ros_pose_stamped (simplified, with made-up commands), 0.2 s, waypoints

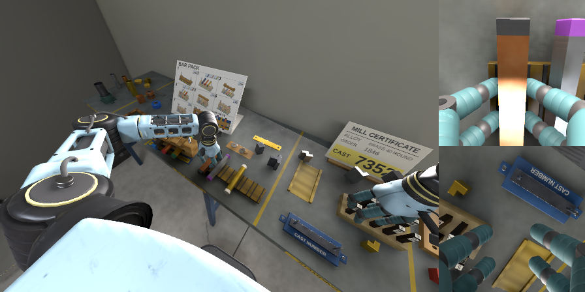R 401 -239 181, 0 0 -100, -40 91 0, 35, tips 18 -26 131, 19 25 131, -19 25 131, -19 -25 131. L 430 257 29, -1 1 -100, -13 -99 -1, 17, tips 19 17 130, 19 -16 131, -19 -16 131, -19 17 131. Base. Head 29 50. Camera 121 37 580, 56 31 -76, 48 -88 0
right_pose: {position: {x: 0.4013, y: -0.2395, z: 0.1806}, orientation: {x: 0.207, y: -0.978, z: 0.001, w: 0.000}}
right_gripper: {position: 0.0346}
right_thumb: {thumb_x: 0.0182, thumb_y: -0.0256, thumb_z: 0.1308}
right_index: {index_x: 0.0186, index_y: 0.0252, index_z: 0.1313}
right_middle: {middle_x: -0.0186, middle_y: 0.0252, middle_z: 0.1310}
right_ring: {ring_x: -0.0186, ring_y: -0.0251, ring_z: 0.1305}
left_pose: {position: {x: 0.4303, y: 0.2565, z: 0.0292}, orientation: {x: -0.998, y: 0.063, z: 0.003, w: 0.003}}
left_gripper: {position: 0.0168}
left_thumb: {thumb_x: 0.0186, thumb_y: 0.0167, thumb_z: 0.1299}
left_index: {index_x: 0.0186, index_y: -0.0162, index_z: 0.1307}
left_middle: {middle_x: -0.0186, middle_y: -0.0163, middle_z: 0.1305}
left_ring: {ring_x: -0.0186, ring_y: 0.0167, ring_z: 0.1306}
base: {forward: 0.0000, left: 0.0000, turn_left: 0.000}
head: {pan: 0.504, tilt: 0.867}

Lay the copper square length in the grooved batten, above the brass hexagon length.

right_pose: {position: {x: 0.4012, y: -0.2394, z: 0.1807}, orientation: {x: 0.207, y: -0.978, z: 0.002, w: 0.001}}
right_gripper: {position: 0.0343}
right_thumb: {thumb_x: 0.0182, thumb_y: -0.0257, thumb_z: 0.1307}
right_index: {index_x: 0.0186, index_y: 0.0251, index_z: 0.1314}
right_middle: {middle_x: -0.0186, middle_y: 0.0247, middle_z: 0.1312}
right_ring: {ring_x: -0.0186, ring_y: -0.0252, ring_z: 0.1305}
left_pose: {position: {x: 0.4309, y: 0.2571, z: 0.0641}, orientation: {x: -0.998, y: 0.063, z: 0.002, w: 0.003}}
left_gripper: {position: 0.0018}
left_thumb: {thumb_x: 0.0186, thumb_y: -0.0147, thumb_z: 0.1119}
left_index: {index_x: 0.0186, index_y: 0.0274, index_z: 0.0973}
left_middle: {middle_x: -0.0186, middle_y: 0.0264, middle_z: 0.0983}
left_ring: {ring_x: -0.0186, ring_y: -0.0277, ring_z: 0.0973}
base: {forward: -0.0001, left: 0.0000, turn_left: 0.000}
